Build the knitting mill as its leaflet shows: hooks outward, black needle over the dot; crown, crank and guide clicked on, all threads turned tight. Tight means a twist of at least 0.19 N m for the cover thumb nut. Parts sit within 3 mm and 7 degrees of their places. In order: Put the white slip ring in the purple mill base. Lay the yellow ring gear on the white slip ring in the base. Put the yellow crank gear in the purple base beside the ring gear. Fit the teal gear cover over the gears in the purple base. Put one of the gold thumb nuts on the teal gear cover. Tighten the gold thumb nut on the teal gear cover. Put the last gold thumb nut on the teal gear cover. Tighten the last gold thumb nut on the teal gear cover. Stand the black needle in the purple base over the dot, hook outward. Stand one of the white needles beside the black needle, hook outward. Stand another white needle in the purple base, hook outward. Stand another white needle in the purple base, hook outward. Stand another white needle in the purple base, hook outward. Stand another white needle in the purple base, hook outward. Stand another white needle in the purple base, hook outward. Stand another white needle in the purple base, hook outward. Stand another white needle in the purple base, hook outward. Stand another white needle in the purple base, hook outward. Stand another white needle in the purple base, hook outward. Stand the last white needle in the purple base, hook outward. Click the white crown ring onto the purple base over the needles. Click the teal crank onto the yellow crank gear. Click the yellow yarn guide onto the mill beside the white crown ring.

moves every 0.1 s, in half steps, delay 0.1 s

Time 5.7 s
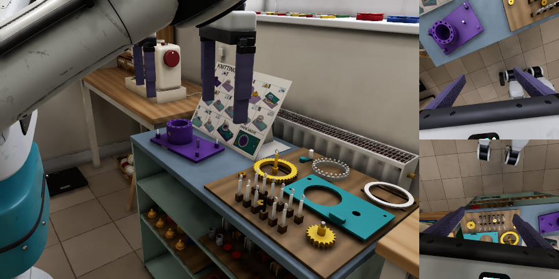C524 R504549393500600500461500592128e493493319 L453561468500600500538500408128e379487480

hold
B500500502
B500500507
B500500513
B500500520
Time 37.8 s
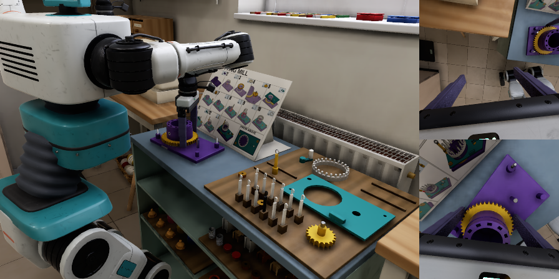C524 R480623524500600500475500403128e516532463 L402561566500600500578500438128e332488540

R500414500
R505422491498500500488
R529452455
R554482417500500500476
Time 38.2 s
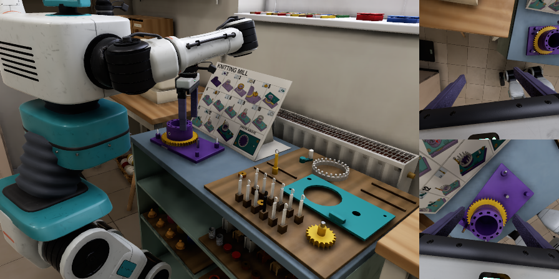C524 R481606523500600500476500403128e517523460 L402561566500600500578500438128e332488540

R565496397
R564498395498500500487e554488392
R564498395498500500500e543492390
R566498394498500500488e536498381
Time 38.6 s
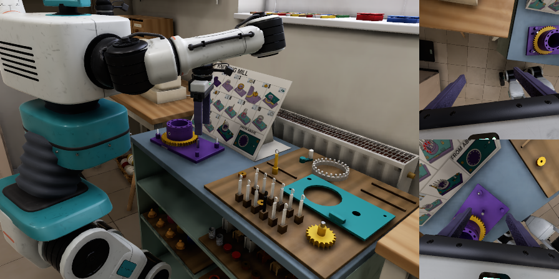C524 R495604500500600501475501403092e530520439 L402560566500600500578500438128e332488540

R566500394
R564498395498500500488
R566498394
R566498394498500498488
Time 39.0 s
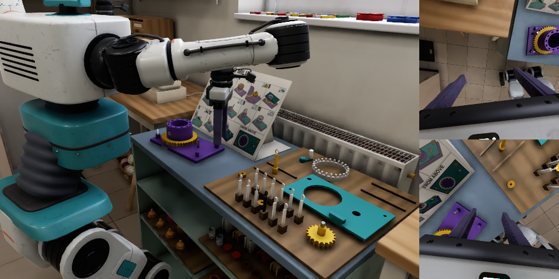C524 R510603477499600501475501403068e536521411 L402561566500600500578500438128e332488540

R566498394
R564498395498500500494
R564500395
R566500394498500498497
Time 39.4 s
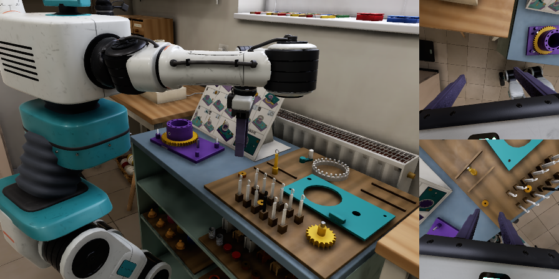C524 R524603454499600501475501403050e531527382 L402561566500600500578500438128e332488540

R566500394
R568500394498500498496
R568502394e441534432
R566502394498500500497e445532444
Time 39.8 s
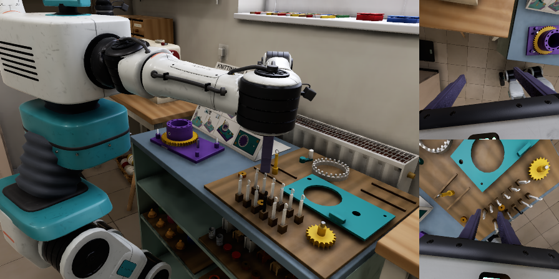C524 R538603430500600501475501403043e518534360 L402561566500600500578500438128e332488540

R566502394e451530457
R566500394498500498497e456522464
R566500394e466516475
R565506399e475508482
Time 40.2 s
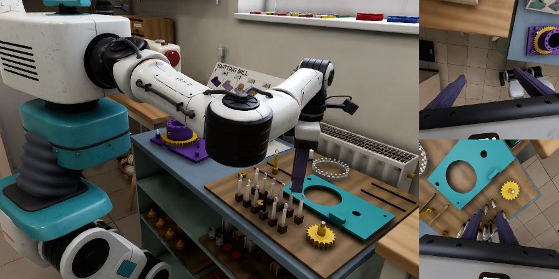C524 R552603407499600501475501403037e506541349 L402561566500600500578500438128e332488540

R550536421e484508490
R536562444
R520546471
R507516491
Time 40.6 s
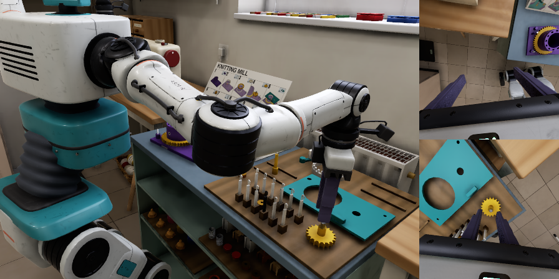C524 R562611391499600500475500403037e502543347 L402560566500600500578500438128e332487540

R502502500
hold
hold
hold
R500518500
